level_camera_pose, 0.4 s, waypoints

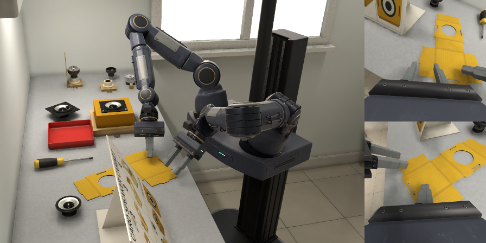R -79 823 1289, 8 68 -73, -99 0 -11, 0. L 3 814 1199, -59 69 -42, -63 -6 78, 45. Base. Camera 854, 2 47 88, 100 -5 0
R480706572508568427401500489000 L501704550441569458437494578045 B500500500

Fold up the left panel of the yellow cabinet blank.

R480710572508568427401500489000 L501708550441569458436492577045
